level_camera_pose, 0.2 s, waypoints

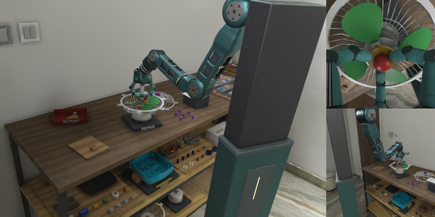R -65 574 1272, 0 100 0, 88 0 -47, 34, tips 0 -26 136, 22 13 136, -21 12 136. Base. Camera 1530, 3 44 90, 100 -7 0
R484644568500600500588500453034t500500500i500500500m500500500 B500500500

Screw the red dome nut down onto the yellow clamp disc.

R485643568500600500588500453034t500501500i500499500m499500500
